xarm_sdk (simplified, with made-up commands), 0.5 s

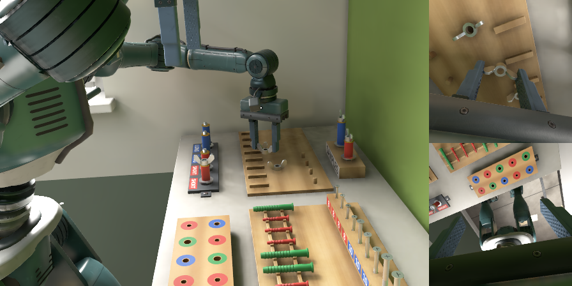R 349 -50 1229, 0 0 -100, 0 -100 0, 110. L 416 417 899, 0 0 -100, -92 39 0, 46. Base. Camera 512 -681 1333, -19 92 -36, 98 18 -7
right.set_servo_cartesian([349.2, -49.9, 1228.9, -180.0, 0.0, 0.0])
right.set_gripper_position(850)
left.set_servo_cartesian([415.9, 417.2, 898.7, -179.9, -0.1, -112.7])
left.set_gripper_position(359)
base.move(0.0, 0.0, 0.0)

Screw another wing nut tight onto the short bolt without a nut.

right.set_servo_cartesian([349.0, -49.9, 1229.0, -180.0, 0.0, 0.0])
left.set_servo_cartesian([319.0, 380.9, 945.6, -180.1, 0.1, -74.4])
left.set_gripper_position(282)
